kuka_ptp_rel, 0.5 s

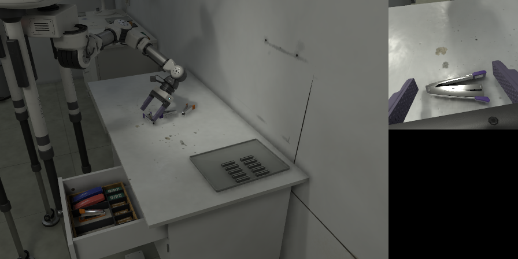R joints -80 93 114 113 54 86 118, 501 98 183, -57 -45 -69, -63 77 2, 104. Torso joints 607. Base. Camera 843 -1331 942, -8 86 -50, 100 9 0

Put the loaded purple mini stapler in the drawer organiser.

PTP_REL {A1 1.00, A2 -2.17, A3 1.95, A4 -2.30, A5 0.96, A6 -0.05, A7 1.10}
GRIP(84.9)
